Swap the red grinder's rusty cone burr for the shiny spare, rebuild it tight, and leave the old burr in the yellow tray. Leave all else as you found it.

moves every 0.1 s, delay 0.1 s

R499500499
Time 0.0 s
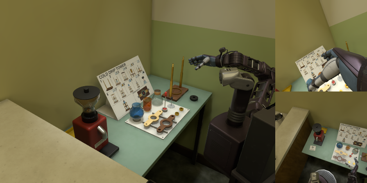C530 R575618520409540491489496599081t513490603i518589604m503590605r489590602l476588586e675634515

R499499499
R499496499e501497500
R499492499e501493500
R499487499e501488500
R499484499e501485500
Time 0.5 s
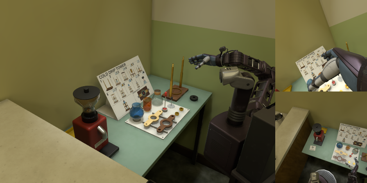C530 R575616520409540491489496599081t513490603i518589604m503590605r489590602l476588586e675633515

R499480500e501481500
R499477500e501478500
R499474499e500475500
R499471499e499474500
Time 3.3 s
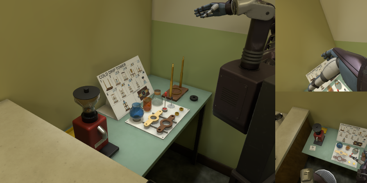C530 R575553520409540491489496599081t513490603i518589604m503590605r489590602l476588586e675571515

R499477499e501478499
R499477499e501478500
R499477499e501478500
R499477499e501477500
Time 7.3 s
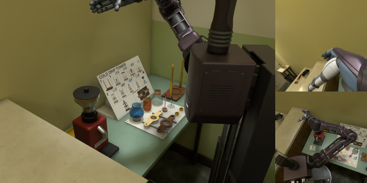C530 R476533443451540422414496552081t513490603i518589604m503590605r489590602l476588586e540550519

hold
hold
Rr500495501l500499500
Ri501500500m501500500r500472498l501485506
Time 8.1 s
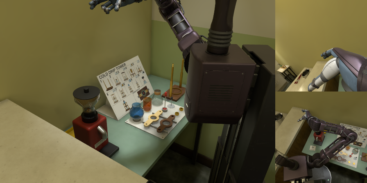C530 R475533443451540422414496552081t513490603i520589604m505590605r491535572l482537576e540550518

Rl500500485
Rr500500498l501500496
R500500499r500501496l501500496
R499503499500499499500r500500498l500500498
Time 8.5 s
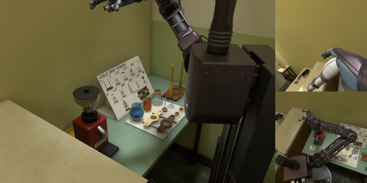C530 R475533443451540422414496552081t513489603i520589604m505590605r492533558l482532553e540550518

R497507498499497498500r500500498
R494512498499495497500l500500499
R492518499498494496500
R490524500497492496500
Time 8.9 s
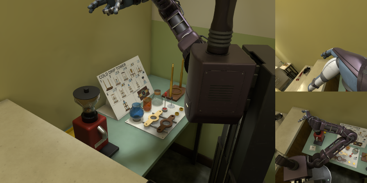C530 R474537442456540420412499547081t513489603i520589604m505590605r492533556l482533550e540552519

R490528500496491495500
R489532502494490495500e503526508
R489536503493490495500e504529508
R490539506491490496500e508530507
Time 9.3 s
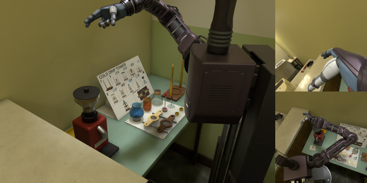C530 R470548443470537412407508536081t513489603i520589604m505590605r492533555l482533550e541559522

R491540508490492496500e513529508
R492542512489494497500
R493543516489497499500
R495544520489500500500
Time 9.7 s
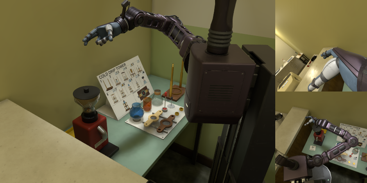C530 R467564447481525405404517524081t513489603i520589604m505590605r492533555l482533550e545571525

R497546524490503500500
R499546528491507501500
R502547532493510502500
R505545535496513502500
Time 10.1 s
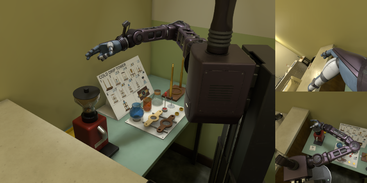C530 R466582458475511404405519527081t513489603i520589604m505590605r492533555l482533550e555577526

R508545538500515502500
R511542538503516501500
R513541539506517500500
R515538539508517500500
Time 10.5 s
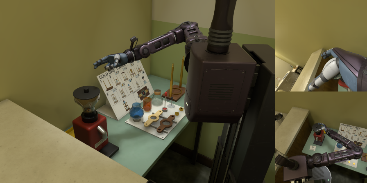C530 R469600474456510411412516545081t513489603i520589604m505590605r492533555l482533550e567577526

R517535537510516499500e518486496
R519529536511514499500e508472496
R519525532512513498500e503470496
R518520528512511498500e501473496
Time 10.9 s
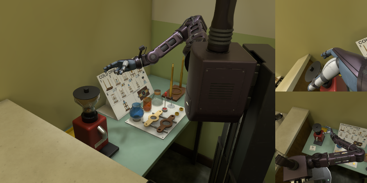C530 R475613489439521424424510564081t513489603i520589604m505590605r492533555l482533550e574570525

R516515524512509498500e500480496
R513513518509507498500e501486498
R510510514507505498500e499491498
R506506508505503498500
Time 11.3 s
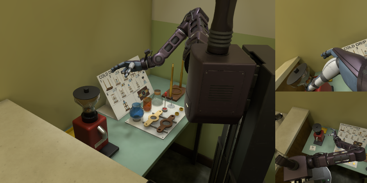C530 R481620499431533436432502574081t513489603i520589604m505590605r492533555l482533550e574562523

R503503503
R501501500501501500500
hold
R499500498
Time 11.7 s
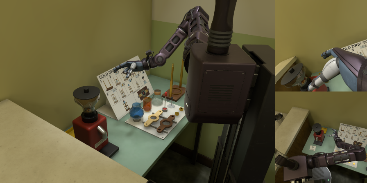C530 R483621501430536438434500575081t513489603i520589604m505590605r492533555l482533550e574560523

hold
R498501497t500505501i500495501m500495500
R491507491
R482515484t500504501m500495500
R471525475t500509502i500496501
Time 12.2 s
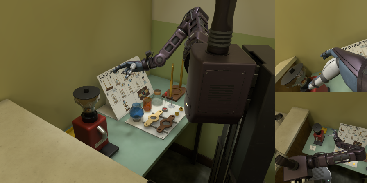C530 R482622500430536438434500575079t513493604i520585605m505586605r492533555l482533550e572562523

R464533469t500501500i500499500
R460538465
R460540464
R459538462i500501500
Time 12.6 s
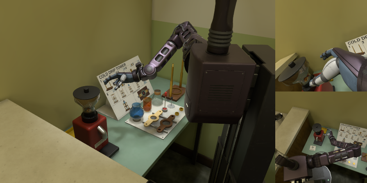C530 R469634489430535438434500575074t513497605i520582606m505584605r492533555l482533550e561581526

R460534462
R465523466
R471512472
R478504479
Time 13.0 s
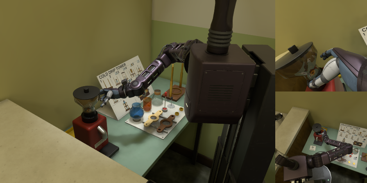C530 R453647475430535438434500575076t513495604i520584605m505584605r492533555l482533550e547604520

R484502485
R492500491
hold
R500499499
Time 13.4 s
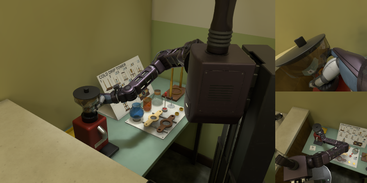C530 R446649469430536438434500575076t513495604i520584605m505584605r492533555l482533550e540610517

hold
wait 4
R501499498
hold
hold
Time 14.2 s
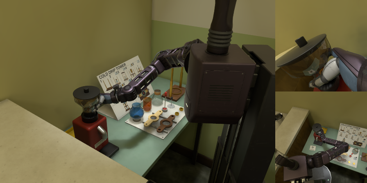C530 R446648469430536438434500575076t513495604i520584605m505584605r492533555l482533550e540610517

hold
Rt500506500i500496500m500495500
hold
Rt500505500i500496500m500495500
Rt500505500i500496500m500495500
Rt500506500i500496500m500495500
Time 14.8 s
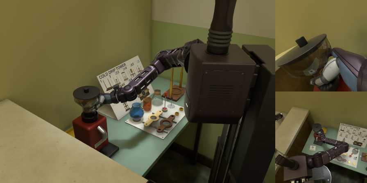C530 R446648469430536438434500575065t513501604i520579606m505579605r492533555l482533550e540610517

Ri500496500m500495500
Rt500505500i500496500m500495500
Rt500505500i500496500m500495500
Rt499500500i500496500m500495500
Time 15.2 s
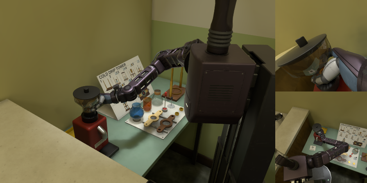C530 R446648469430536438434500575054t513506604i520574606m505573605r492533555l482533550e540610517

Rt500499500i500496500m501500500
Rt500507500i500499500m500497500
Rt501520498i500495500m500492499r500500498l500500498
Rt502531494i499489499m499487497l501500498
Rt502531493i499486498m499485496r500500497l501500498
R500499499t502532493i499484498m499483496l501500498
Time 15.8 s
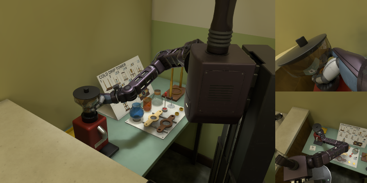C530 R446648469430536438434500575049t513509604i519571605m505571605r492533554l482533548e540610517

R500498499m500483496r500500498
R500495499r500500498l500500498
R500490499t503532492r500500498l500500498
R501486499
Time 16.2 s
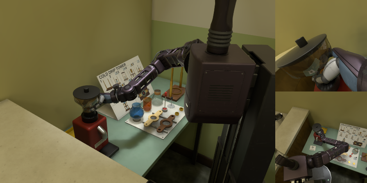C530 R445647469430536438434500575049t512509605i519570605m505570605r492533551l482533546e540610517

R501484499r500500498l500501498
R501486499
R500492499
Rr500501499l500501499
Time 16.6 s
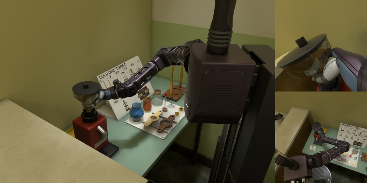C530 R446642469430536438434500575049t512509605i519570605m505571605r492533549l482534544e540607518

hold
hold
R502487498
R506477497500502500500r500501499l500501499
R521478494500504500500
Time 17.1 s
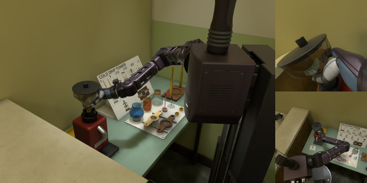C530 R446641469430536438434500575049t512509605i519570605m505571605r492534548l482535543e540606518

R537490489500506499500
R547510486500507500500
R549528485499508500500t504532492r499501500e512515497
R549540484499508500500
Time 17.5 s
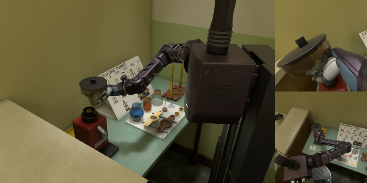C530 R457636466426536444440500580049t512509605i519570605m505571605r492535547l482535542e545604520

R548543485499509500500
R548545484499510500500e522541483
R547544485499510500500e534545477
R548544485500510499500e546546472
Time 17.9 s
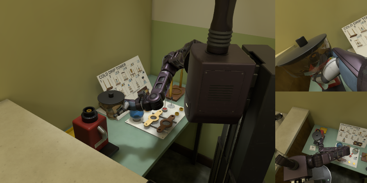C530 R476653460419535453450501587049t513509605i519570605m505570605r491536547l482535542e550616516

R547543486500510499500e553541468
R545545486500510500500e556536462
R542548487499509500500e557530457
R536553488499509500500e554526451
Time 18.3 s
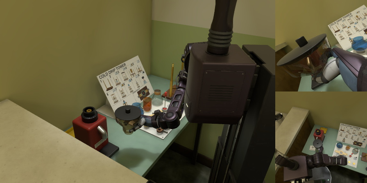C530 R494670455414535464462502593049t513509605i519570605m505570605r491536547l482535542e569632503

R530556490500508499500e546522448
R521555493500507499500e531519449
R514551495500505499500e513516460
R507541497
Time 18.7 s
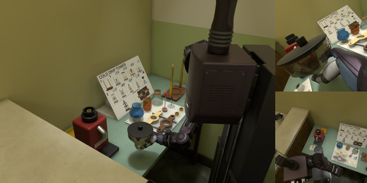C530 R506692452410535474473503596049t513509605i519570605m505570605r491536547l482535542e587642483

R502530499500501499500
R500521500
R499515500
R499507499
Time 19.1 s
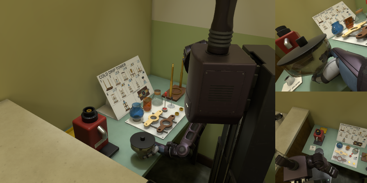C530 R508705451410535476475503597049t513509605i519570605m505570605r491536547l482535542e586646474

R500503499
hold
hold
Rt502532492
hold
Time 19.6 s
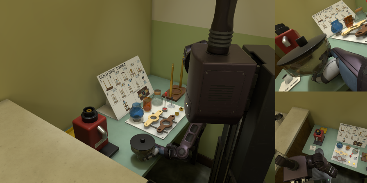C530 R509707451410536476475503597049t513509605i520570605m505570605r491536547l482535542e585647473

hold
hold
hold
R498500500
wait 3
Rt501524495i500489499m499487497
R499500499500499500500t500508500i500496500m500496500
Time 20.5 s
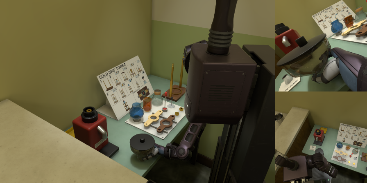C530 R508707451410536476475503597049t513509605i520570605m505570605r491536547l482535542e585647474

R499500499500500500500t500499500i500501500m500501500
Rt500497500i500503500m500503500
Rt501496500i500506500m500505500
R501500500500499500500t501485499i500515500m500516500r500500501l500499503
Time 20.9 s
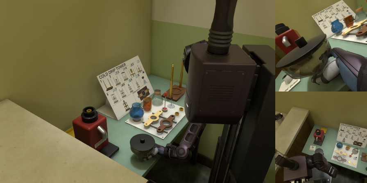C530 R508707451410536476475503597054t513506605i520572605m505572605r491536547l482535542e585647473

R510499503500500500500t500487499i500510500m500511500r500498505l500499502
R522497506t499493500m500506500r500500504l500499504
R534494508t499500501r500499502l501498503e525487505
R542490510m500499500r500500502l501498503e532482507
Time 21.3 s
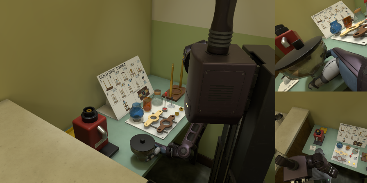C530 R512707453410536476475503597079t513493604i520584605m505585605r491534551l481534545e587646475

R548481512501500500500t500502500r500500503l501499502e540474509
R547469513503497499500l500500502e535467522
R528454510510490497500r500500502e523460539
R504443507517481494500l500500501
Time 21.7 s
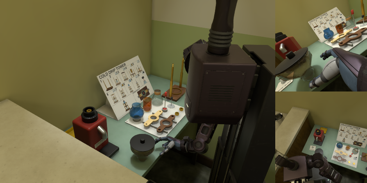C530 R530700457410537475474502597076t513495604i520584605m505584605r491534554l482533549e601636479

R479445505522474493500
R463451505525470494500
R455461504525469495500
R453467503525468496500
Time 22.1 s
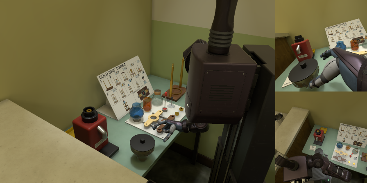C530 R527680460425553461445482582076t513495604i520584605m505584605r491534555l482533550e600620500

R454473503523468497500
R455476503523467498500
R457478503522467499500
R457478503521466500500
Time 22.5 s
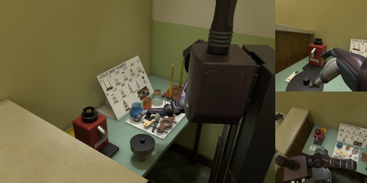C530 R510669461448571453416465541076t513495604i520584605m505584605r491534555l482533550e582607517

R458479503520466500500
R461480502519468500500
R473485501514477500500
R485491500507487500500
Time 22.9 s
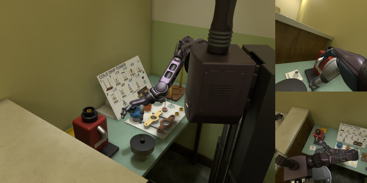C530 R494661463470585456409461488076t513495604i520584605m505584605r491534555l482533550e565594524

R493496499503493500500
R494497498503494500500
R493498498503494500500
R492497499503495500500
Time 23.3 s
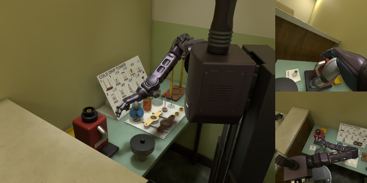C530 R490658464476588459411463472076t513495604i520584605m505584605r491534555l482533550e562592525

R493497498503495500500
R493496498503494500500
R493496499503494500500
R493496499503495500500
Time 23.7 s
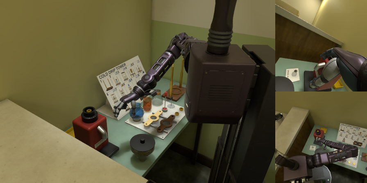C530 R487657464479590461414464464076t513495604i520584605m505584605r491534555l482533550e559591525

R493496498503495500500
R492496498503494500500
R492496498503494500500
R492495499503493500500
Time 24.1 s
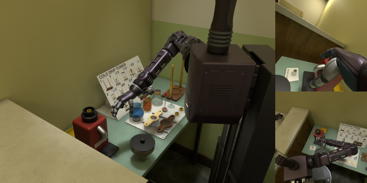C530 R485656464482591463417465456076t513495604i520584605m505584605r491534555l482533550e555589525

R492495500504493500500
R491495500504492500500
R491495500504493500500
R492495500504493500500
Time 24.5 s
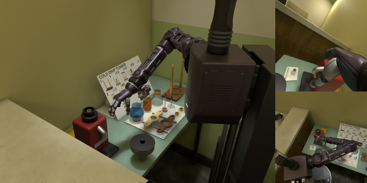C530 R482655464485592465422467447076t513495604i520584605m505584605r491534555l482533550e549584525

R492495500504493501500
R492495500504492501500
R491495499503492500500
R491495500504492500500
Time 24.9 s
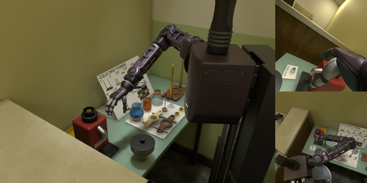C530 R478653465487594469428470438076t513495604i520584605m505584605r491534555l482533550e544581525

R482491500507485500500
R469484501512474501500e462488488
R456478501515466501500e452492482
R452477501516464501500e447497475
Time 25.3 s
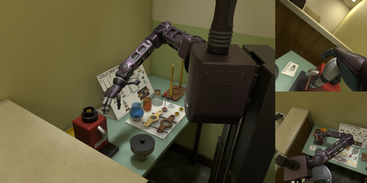C530 R471649466493597476444476421076t513495604i520584605m505584605r491534555l482533550e534577522

R451479502515466500500e444500468
R450481502514467501500e441499459
R459491501510476500500
R470503500506486500500
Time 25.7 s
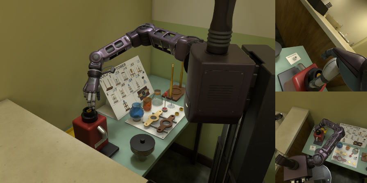C530 R452641468500600494487494401076t513495604i520584605m505584605r491534555l482533550e512576510

R485508501503495500500
R495505501
R500501500501500501500
R501500499
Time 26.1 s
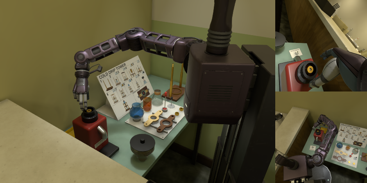C530 R443643468501600500500500400076t513495604i520584605m505584605r491534555l482533550e502578501

hold
hold
hold
hold
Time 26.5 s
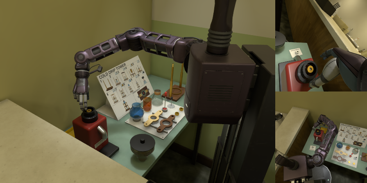C530 R443643468500600500500500400076t513495604i520584605m505584605r491534555l482533550e502578501

hold
R502498499
R503498499
hold
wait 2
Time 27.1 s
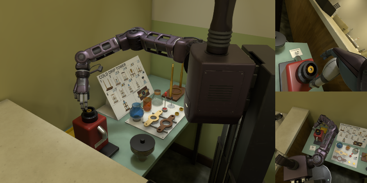C530 R444642468500600500500500400076t513495604i520584605m505584605r491534555l482533550e503578502

R501501499500510500500t500502500i500499500
R502503499500521500500t500501500m500499500
R503504500500534500500
R504504500500542500500
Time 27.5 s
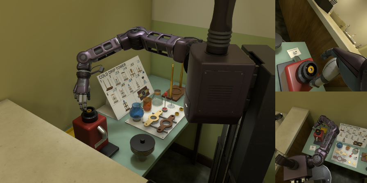C530 R444643468500600500487500401074t513496604i520583605m505584605r491534555l482533550e505578504

R503504499500545500500
R502504498500544501500
R501503497500539501500
R501501498499530500500e494464488
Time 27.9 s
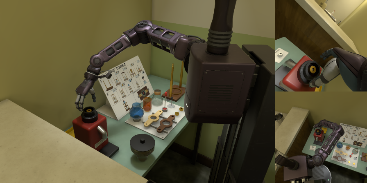C530 R445645469500600501435501424074t513496604i520583605m505583605r491534555l482533550e512571510

R502500499499523500500e495476490
R502502499500520499500e500493498
R502502499500519500500e505510507
R501502499500521500500
